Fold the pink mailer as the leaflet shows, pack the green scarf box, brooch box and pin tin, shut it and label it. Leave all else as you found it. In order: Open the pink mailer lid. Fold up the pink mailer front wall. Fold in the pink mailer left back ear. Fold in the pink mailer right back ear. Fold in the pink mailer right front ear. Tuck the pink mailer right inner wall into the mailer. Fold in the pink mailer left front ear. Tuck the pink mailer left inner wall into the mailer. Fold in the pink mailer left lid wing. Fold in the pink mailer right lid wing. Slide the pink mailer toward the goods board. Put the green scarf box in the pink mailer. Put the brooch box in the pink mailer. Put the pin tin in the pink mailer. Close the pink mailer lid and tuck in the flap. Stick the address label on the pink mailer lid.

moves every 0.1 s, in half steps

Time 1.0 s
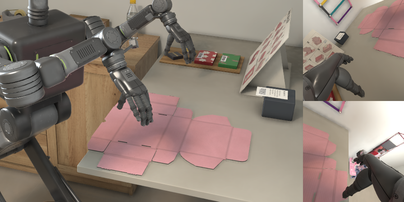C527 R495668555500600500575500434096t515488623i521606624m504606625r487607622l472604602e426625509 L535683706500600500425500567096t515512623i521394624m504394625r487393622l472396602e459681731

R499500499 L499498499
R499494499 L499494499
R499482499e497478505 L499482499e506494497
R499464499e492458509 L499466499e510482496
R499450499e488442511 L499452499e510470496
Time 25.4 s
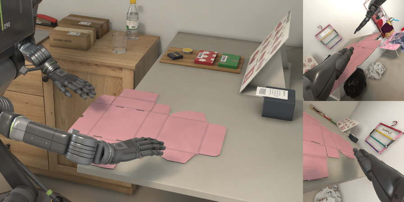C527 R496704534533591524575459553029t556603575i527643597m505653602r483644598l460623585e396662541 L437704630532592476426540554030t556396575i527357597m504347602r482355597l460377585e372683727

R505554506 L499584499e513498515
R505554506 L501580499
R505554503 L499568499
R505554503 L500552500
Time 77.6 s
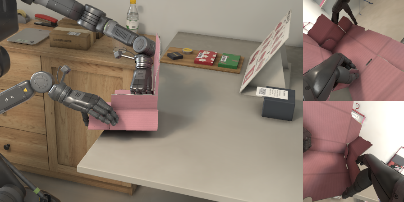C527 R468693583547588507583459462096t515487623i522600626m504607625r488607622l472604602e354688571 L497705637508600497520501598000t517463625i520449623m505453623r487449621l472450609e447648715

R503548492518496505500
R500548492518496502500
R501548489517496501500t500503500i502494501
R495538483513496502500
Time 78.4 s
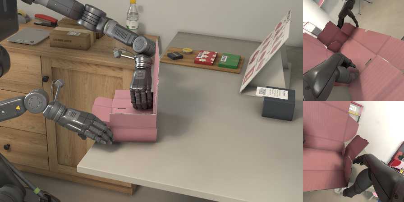C527 R464702575545587521584466458093t516492623i523593627m504607625r488607622l472604602e346686564 L497705638508600498520500598000t516461625i521447624m504451624r487449621l472450609e448648715

R467496463t499498500i499499500
R464494463t500496500i499501500
R465492464i499508498e461480462
R479496476i499512497e475484472
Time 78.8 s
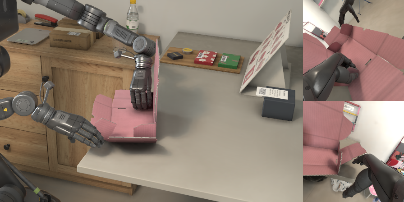C527 R456700568545587521584466458096t515488623i522597626m504607625r488607622l472604602e339683557 L497705638509600498520500598000t516461625i521447624m504451624r487449621l472450609e448648715

Ri499511497e489492485
R503502497
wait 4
R503502497
hold
hold
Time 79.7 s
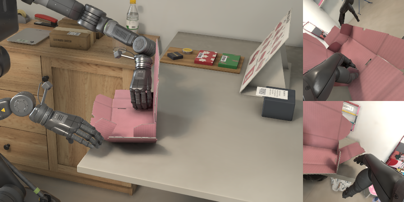C527 R456701568545587521584466458096t515488623i521605624m504607625r488607622l472604602e337682555 L497705638509600498520500598000t516461625i521447624m504451624r487449621l472450609e448648715

R503502497
hold
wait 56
R498476491494494503500
R492450485488490505500
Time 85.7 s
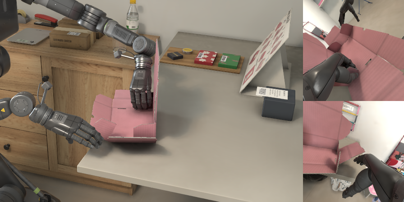C527 R455700567544587520585466460096t515488623i521605624m504607625r488607622l472604602e337681554 L497705638509600498520500598000t516461625i521447624m504451624r487449621l472450609e448648715

R487426477484484506500
R489420475481482506500
R502412482478484506500
R522414494480486507500
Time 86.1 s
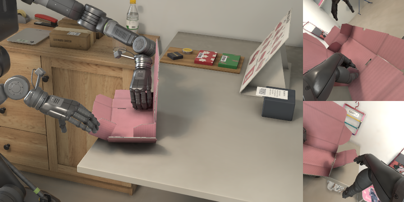C527 R453686563540590515589465472096t515488623i521605624m504607625r488607622l472604602e340672541 L497705638509600498520500598000t516461625i521447624m504451624r487449621l472450609e448648715

R548422508480492507500
R570434518481496506500
R588460529484498503500
R597484531484498501500
